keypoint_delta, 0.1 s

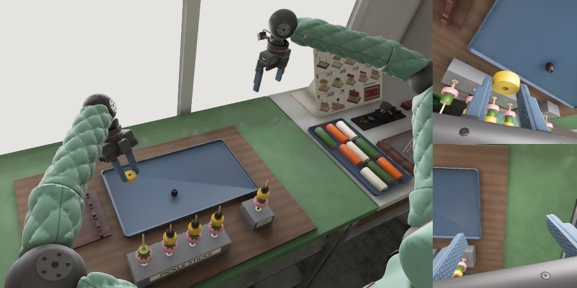R 253 611 1001, 0 100 0, 73 0 69, 110. L -165 769 673, 40 87 -30, 60 0 80, 34. Base. Camera 1809, 8 67 73, 99 -12 0

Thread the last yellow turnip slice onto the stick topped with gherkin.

R500500500 L506481444499500504509500508 B500500500
